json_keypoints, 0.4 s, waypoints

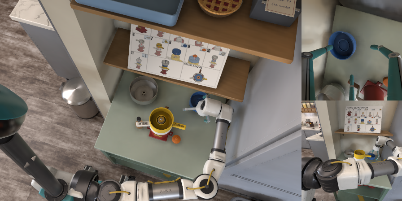R 642 -523 85, 30 10 -95, -93 26 -27, 141, tips 0 -77 199, 67 38 200, -66 38 200. Base. Camera 84 -379 1474, 37 9 -93, 23 -97 0
{"arm": {"points": [605.9, -534.2, 198.6, 716.6, -543.8, 106.3, 567.4, -501.7, 63.2], "thumb": [0.0, -77.0, 199.0], "index": [66.5, 38.5, 199.6], "middle": [-66.4, 38.5, 199.6]}, "base": [0.0, 0.0, 0.000]}

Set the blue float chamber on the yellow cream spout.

{"arm": {"points": [665.3, -541.1, 169.7, 771.7, -549.3, 72.4, 619.5, -512.1, 35.8], "thumb": [0.0, -76.8, 199.0], "index": [66.1, 38.9, 199.6], "middle": [-66.4, 38.4, 199.6]}, "base": [0.0, -0.1, 0.000]}
